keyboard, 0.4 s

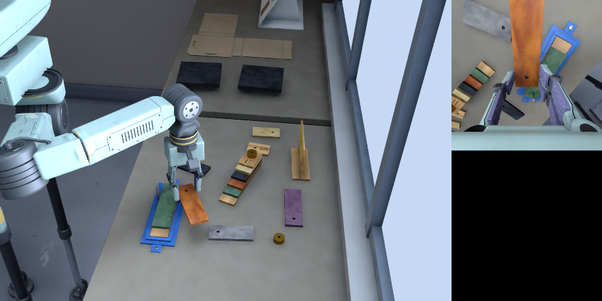R -84 875 968, 1 100 -1, -94 0 -33, 45. Base. Camera 971, 1 62 79, 100 -2 0

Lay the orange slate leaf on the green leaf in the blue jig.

> a38 f6 w58 e20 x10
